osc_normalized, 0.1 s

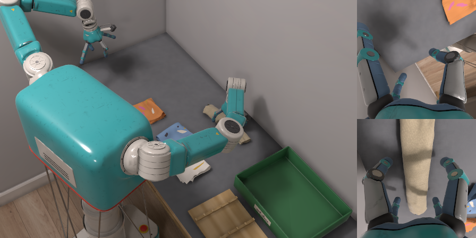R 586 -184 38, 0 2 -100, -58 81 2, 118, tips 0 -66 123, 66 0 123, 0 66 123, -66 0 123. L 386 389 211, 8 -13 -99, 4 -99 13, 69, tips 0 41 123, 97 0 108, 0 -42 123, -96 0 109. Base. Camera -490 -829 1484, 49 43 -76, 67 -74 2

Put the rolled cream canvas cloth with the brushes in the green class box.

[-0.005, -0.002, -0.046, 0.000, 0.000, 0.000, -0.87, 0.000, 0.000, 0.000, 0.000, 0.000, 0.000, 0.000, 0.000, 0.000, 0.000, 0.000, 0.000, 0.000, 0.000, 0.000, 0.000, 0.000, 0.000, -0.11, 0.000, 0.000, 0.000, 0.000, 0.000, 0.000, 0.000, 0.000, 0.000, 0.000, 0.000, 0.000, 0.000, 0.000, 0.000]
